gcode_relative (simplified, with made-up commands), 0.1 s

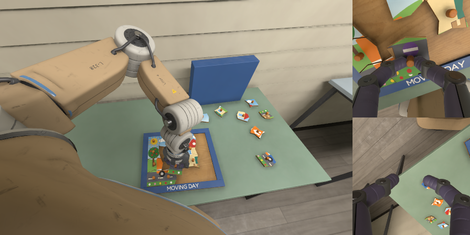R 320 -291 326, 0 0 -100, 0 100 0, 33, tips 0 -25 146, 0 25 146. L 250 142 71, 0 1 -100, 25 -97 -1, 7, tips 0 11 147, 0 -13 147. Base. Head 31 52. Camera 85 38 628, 53 33 -78, 52 -85 0

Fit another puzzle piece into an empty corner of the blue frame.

T1 G91 G1 X-0.1 Y-0.9 Z-0.2 A0.0 B0.0 C0.0 S34.1
T2 G91 G1 X-3.9 Y-9.7 Z0.7 A0.0 B0.4 C-3.9 S0.0
